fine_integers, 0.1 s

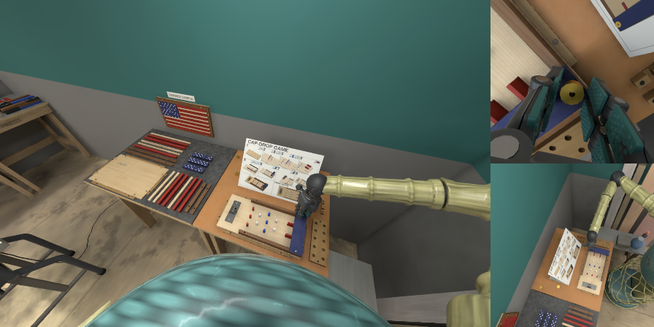R 563 -208 927, 0 0 -100, 36 -93 0, 33. Base. Camera 129 12 1683, 69 11 -72, 16 -99 0
56296,-20814,92728,-30835,-5805,20,3328,0,0,0

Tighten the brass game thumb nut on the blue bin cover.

56397,-20750,92797,-28737,-12591,33,3331,-5,0,-3
